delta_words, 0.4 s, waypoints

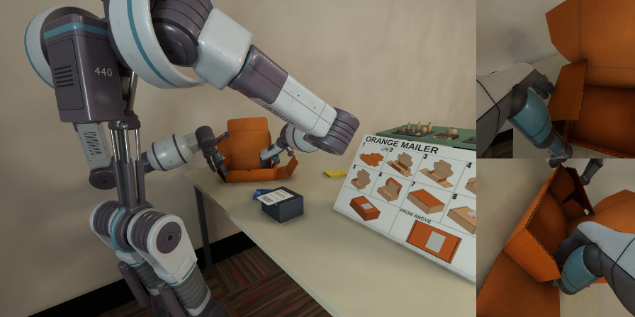R 139 450 1242, 12 88 46, -97 0 24, 0, tips 19 47 152, 32 64 153, 6 65 153. L -128 417 1183, 31 94 13, 46 -3 -89, 105, tips 20 5 153, 30 -119 155, 6 -122 155. Base. Camera 481, -3 29 96, 100 9 0

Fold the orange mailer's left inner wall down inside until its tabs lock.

R right 1 down 20 near 1 tipnear 1t506529488i496485493m501489495 L right 15 up 2 away 14 tipaway 3 cw 7 tipleft 2 close 34t503479502i500514501m500508500 B500500500
